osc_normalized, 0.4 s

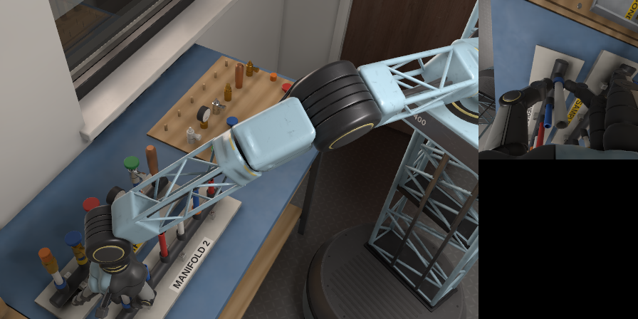R 919 -174 98, 1 -3 -100, 65 -76 3, 19, tips 0 -22 175, 30 106 172, 0 21 178, -30 95 176. Base. Camera 1024 362 1154, -40 -52 -75, -81 59 2

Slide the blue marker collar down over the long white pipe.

[0.000, 0.000, 0.000, 0.000, 0.000, 0.000, 0.72, 0.000, -0.062, 0.020, 0.000, 0.000, 0.000, 0.000, 0.097, 0.034, 0.000, 0.000, 0.000, 0.000, 0.000, 0.000]
